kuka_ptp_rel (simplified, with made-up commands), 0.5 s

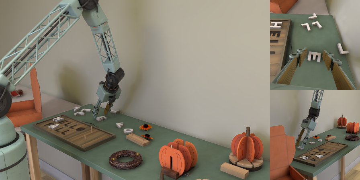R joints -1 50 112 75 35 32, 782 207 47, 11 56 -82, 98 -18 0, 68. Torso joints 222. Camera -455 -1296 760, 69 67 -28, 69 -73 -3

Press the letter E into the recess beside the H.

PTP_REL {A1 -0.03, A2 0.58, A3 0.08, A4 1.21, A5 -0.26, A6 -0.98}
GRIP(43.1)
